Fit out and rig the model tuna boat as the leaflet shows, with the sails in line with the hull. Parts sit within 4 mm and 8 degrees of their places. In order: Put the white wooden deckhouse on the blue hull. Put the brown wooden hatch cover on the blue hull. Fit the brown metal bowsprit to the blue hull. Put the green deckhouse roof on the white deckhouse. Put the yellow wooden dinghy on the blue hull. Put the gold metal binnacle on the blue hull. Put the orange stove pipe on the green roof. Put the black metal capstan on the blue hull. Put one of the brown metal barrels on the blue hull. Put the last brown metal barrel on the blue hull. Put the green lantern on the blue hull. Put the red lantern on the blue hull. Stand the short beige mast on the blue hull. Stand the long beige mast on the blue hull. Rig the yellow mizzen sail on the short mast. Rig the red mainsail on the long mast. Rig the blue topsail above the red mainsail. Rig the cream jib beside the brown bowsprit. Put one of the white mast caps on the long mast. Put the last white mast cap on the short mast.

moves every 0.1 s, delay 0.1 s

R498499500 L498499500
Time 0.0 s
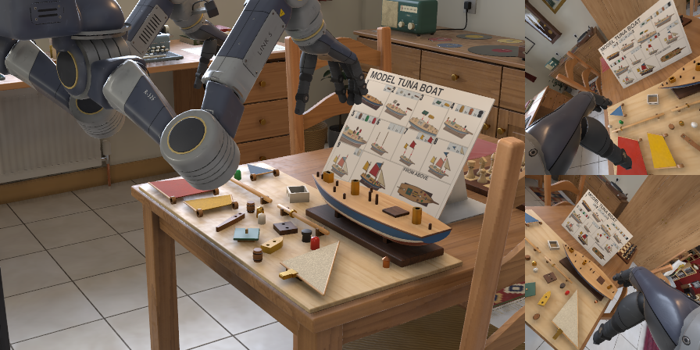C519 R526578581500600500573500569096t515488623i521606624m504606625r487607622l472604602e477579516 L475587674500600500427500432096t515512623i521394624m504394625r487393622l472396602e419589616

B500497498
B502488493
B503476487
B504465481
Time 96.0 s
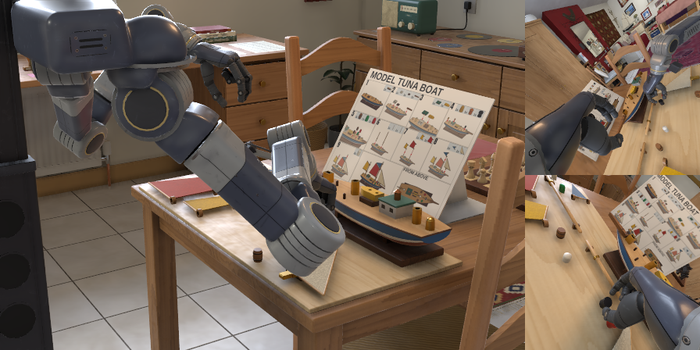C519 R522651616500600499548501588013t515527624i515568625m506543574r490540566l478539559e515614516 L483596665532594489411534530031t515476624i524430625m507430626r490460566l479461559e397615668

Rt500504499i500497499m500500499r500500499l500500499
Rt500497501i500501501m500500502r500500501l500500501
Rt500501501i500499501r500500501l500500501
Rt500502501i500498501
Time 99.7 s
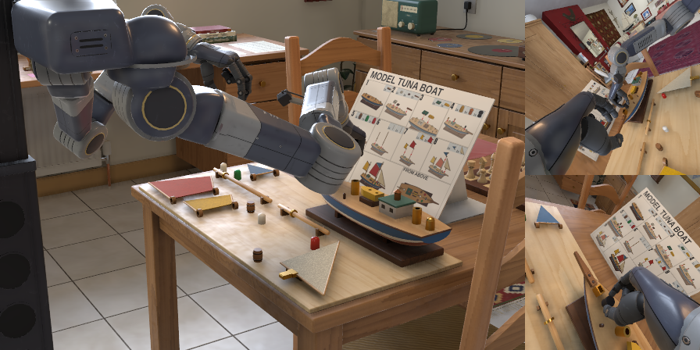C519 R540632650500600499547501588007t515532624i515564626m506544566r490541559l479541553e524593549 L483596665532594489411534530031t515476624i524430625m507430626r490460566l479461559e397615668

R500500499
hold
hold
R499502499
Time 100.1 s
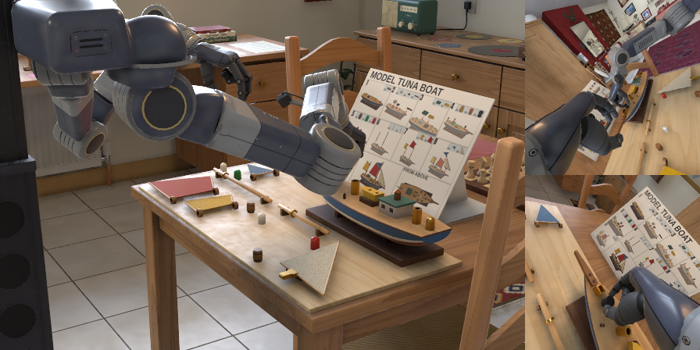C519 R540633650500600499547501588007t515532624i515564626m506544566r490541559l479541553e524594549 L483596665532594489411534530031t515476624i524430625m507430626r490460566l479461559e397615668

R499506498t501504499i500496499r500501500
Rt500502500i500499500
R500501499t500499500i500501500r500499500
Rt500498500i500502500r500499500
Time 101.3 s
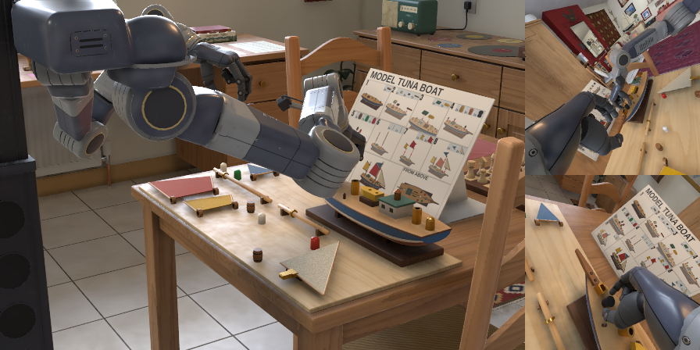C519 R540635650500600499547501588016t514525625i515569626m506543572r490541564l478540556e524595549 L483596665532594489411534530031t515476624i524430625m507430626r490460566l479461559e397615668

Rl500500502
Rr500500502
hold
R500498499l500500501
R500492499
R499485499l501499501
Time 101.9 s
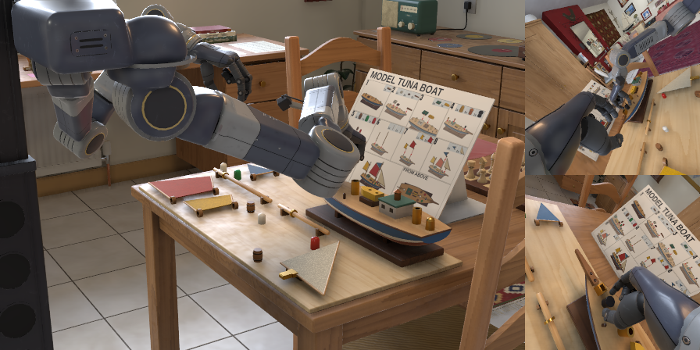C519 R540634650500600499548501588016t514525625i515569626m506543574r490541566l478540559e524595549 L483596665532594489411534530031t515476624i524430625m507430626r490460566l479461559e397615668

R499480499
R497479499
R485487501e501494504
R471498503e498499505
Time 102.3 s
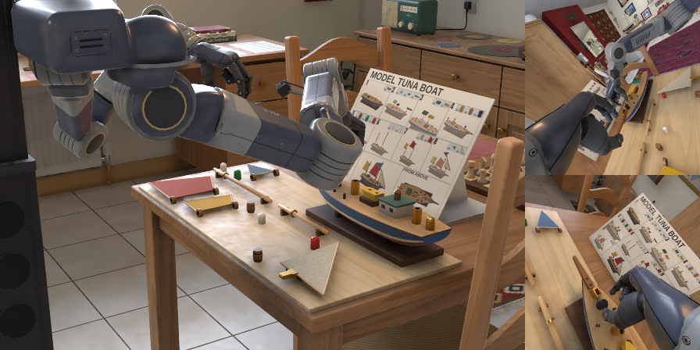C519 R539626650500600500548500588016t514525625i515569626m506543574r490540567l479539559e525592549 L483596665532594489411534530031t515476624i524430625m507430626r490460566l479461559e397615668

R460509504e494507507
R454515505e491511509
R452517506e490511511
R453517506
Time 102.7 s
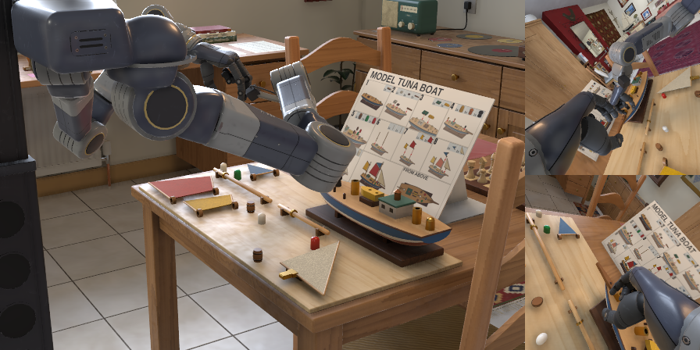C519 R521631652500600500547500588016t515525625i515569626m506543574r490540567l479539559e523594552 L483596665532594489411534530031t515476624i524430625m507430626r490460566l479461559e397615668

R453517505
R453517505i500499500
R456517505
R462516504
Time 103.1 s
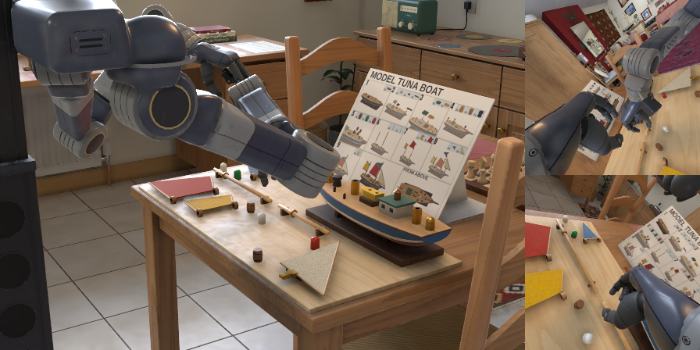C519 R500639655500600500548500588016t515525625i515569626m506543574r490540567l479539559e517599558 L483596665532594489411534530031t515476624i524430625m507430626r490460566l479461559e397615668

R477517502e492505507
R491517500
R499510499
hold
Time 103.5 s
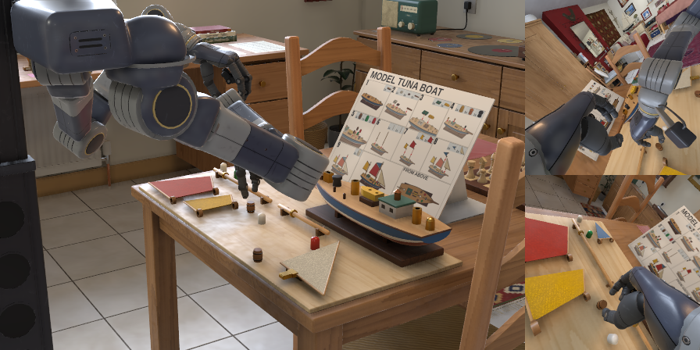C519 R492646657500600499548501588015t515525625i515569626m506543574r490540567l479539559e513602562 L483596665532594489411534530031t515476624i524430625m507430626r490460566l479461559e397615668

hold
hold
R499504499
R499509498501500500500t501501500i500499500
R499512498
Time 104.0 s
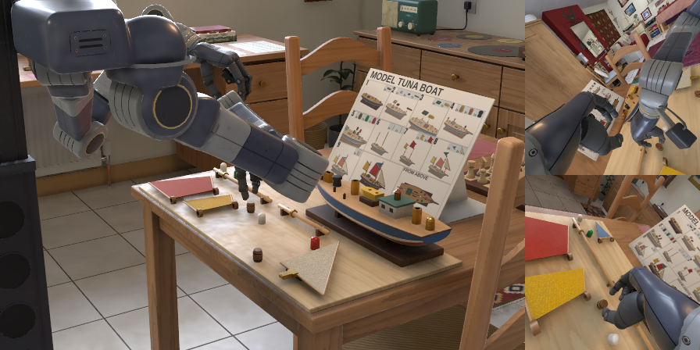C519 R492647657500600500548500588015t515525625i515569626m506543574r490540567l479539559e513602561 L483596665532594489411534530031t515476624i524430625m507430626r490460566l479461559e397615668

R500511499i500498500
R500511499t500506499i500494499m500500499r500500498l500500499
R499510499t500502500i500498500m500500501r499500500l500500501
R500506499l500500501
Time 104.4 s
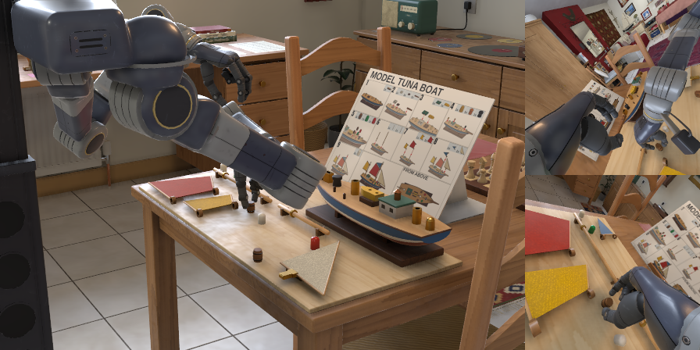C519 R492652657500600500547500588012t515527624i515566626m506543574r490540566l479539559e512605560 L483596665532594489411534530031t515476624i524430625m507430626r490460566l479461559e397615668

R500501499
Rt500499500
Rt500504500i500495500
Rt500505500i500494500
Rt500505500i500493500
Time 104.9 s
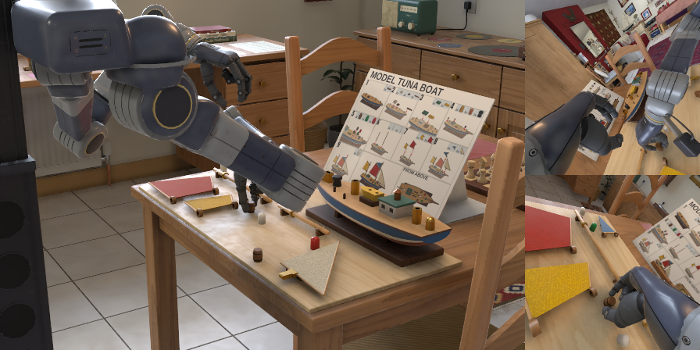C519 R492654657500600500548500588010t515529624i516565626m507543575r490540567l479539560e511606560 L483596665532594489411534530031t515476624i524430625m507430626r490460566l479461559e397615668

Rt500501499i500497499
Rt500505498i501493497m500500498r500500498l500500498
Rt500506498m500500497r500500497
Rt501507498m500500497l501500497
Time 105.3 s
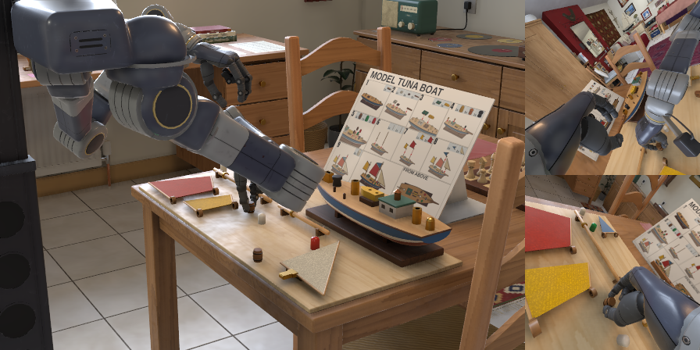C519 R492654657500600500548500588006t515530624i515561625m507543574r490540566l479539560e511606560 L483596665532594489411534530031t515476624i524430625m507430626r490460566l479461559e397615668

Ri501495499m500500497r500500497
Rm500500497r500500497l501501497
Rm500500497r500500497
hold
